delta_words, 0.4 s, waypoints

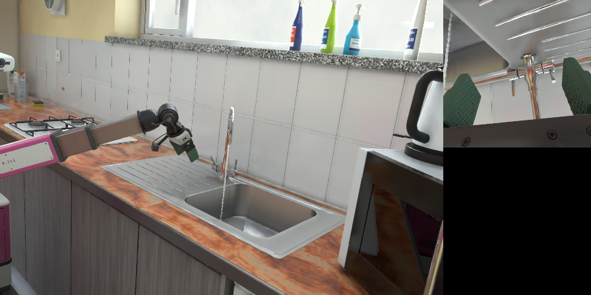R -98 390 1444, 42 85 30, -58 0 81, 94. Camera 1430, 2 24 97, 99 -10 0

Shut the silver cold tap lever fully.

R right 22 down 30 away 41 tipaway 3 tipright 4 close 80
